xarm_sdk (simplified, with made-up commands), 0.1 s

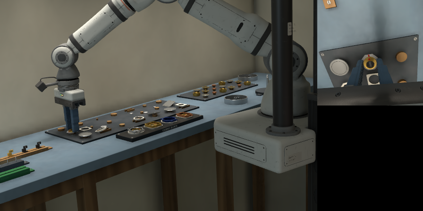R 452 519 22, 0 0 -100, 100 10 0, 26. Camera -1034 1130 454, 82 -52 -23, -54 -84 -6
arm.set_servo_cartesian([451.8, 519.1, 22.0, -180.0, -0.1, 95.6])
arm.set_gripper_position(204)

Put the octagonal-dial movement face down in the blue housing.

arm.set_servo_cartesian([451.9, 519.2, 29.7, -179.9, 0.0, 95.6])
arm.set_gripper_position(193)
